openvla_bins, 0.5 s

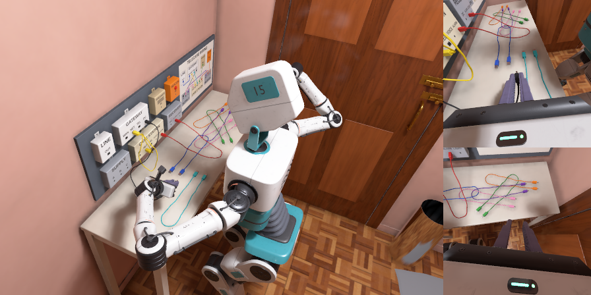R 237 -258 1663, -43 42 80, 65 -47 60, 31. L -215 162 1395, 27 0 96, 92 31 -26, 12. Base. Camera 1117, 6 -75 -66

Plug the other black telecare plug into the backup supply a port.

128 128 128 128 128 128 61 111 107 86 132 77 85 0 128 128 128
